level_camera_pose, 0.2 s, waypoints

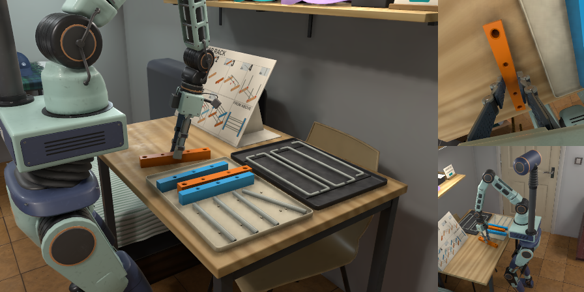R -127 459 1106, -25 96 -9, 32 0 -95, 26. Base. Camera 498, 0 37 93, 100 0 0
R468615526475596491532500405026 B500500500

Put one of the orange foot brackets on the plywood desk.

R468615526475596491532500405040
